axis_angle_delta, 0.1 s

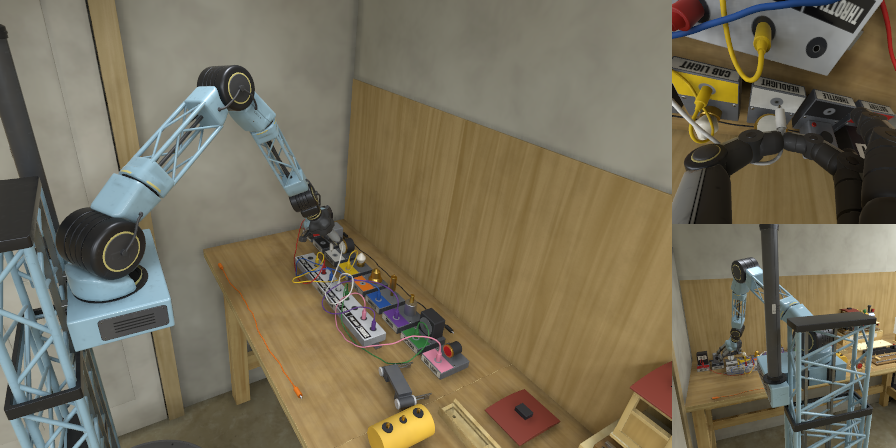R 811 334 100, 52 21 -83, -29 95 6, 0, tips 0 -12 158, 30 91 178, 0 6 162, -30 91 178. Base. Camera 112 -981 973, 42 77 -47, 89 -46 5

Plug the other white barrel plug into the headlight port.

position: 0.4 0.0 -0.4; thumb: 0.0 1.2 -0.8; index: 0.0 0.3 -0.1; middle: 0.0 -2.1 -1.5; ring: 0.0 0.3 -0.1
base: 0.0 0.0 0.0
